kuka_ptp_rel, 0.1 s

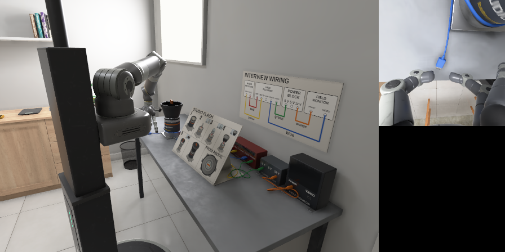R joints -33 77 38 60 -60 72 155, 469 533 45, -11 -5 -99, -26 -96 8, 31, tips 0 -28 158, 30 125 157, 0 26 160, -30 124 157. Torso joints 874. Base. Camera -235 -783 579, 61 72 -33, 77 -64 1

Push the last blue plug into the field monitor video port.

PTP_REL {A1 -0.15, A2 0.57, A3 -0.21, A4 -0.86, A5 0.25, A6 -0.44, A7 1.33}
GRIP(30.9)
